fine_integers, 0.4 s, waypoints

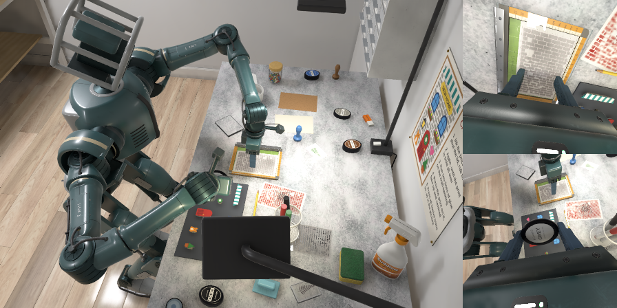R 398 -177 212, -1 70 -71, 100 1 0, 69. L 470 88 38, 0 0 -100, 1 -100 0, 60. Base. Camera 590 -864 1086, -14 67 -73, 98 19 -2
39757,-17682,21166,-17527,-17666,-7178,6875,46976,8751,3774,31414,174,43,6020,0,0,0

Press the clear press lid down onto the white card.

39758,-17671,21109,-17525,-17661,-7175,6208,49726,8869,3183,31408,180,41,8520,4,5,-2
